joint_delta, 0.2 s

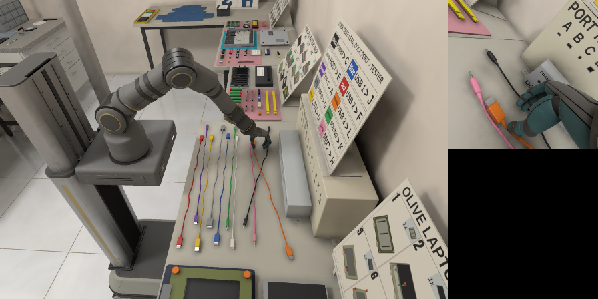R joints 2 51 27 106 58 -23 -61, 520 181 14, -1 5 -100, 99 14 -1, 29, tips 13 16 105, 20 57 105, 5 58 106. Torso joints 586. Base. Camera 474 -681 776, -9 74 -67, 100 7 -5

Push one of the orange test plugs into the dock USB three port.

R500512505496484490514488t501507500i500495500m500494500 B500500500
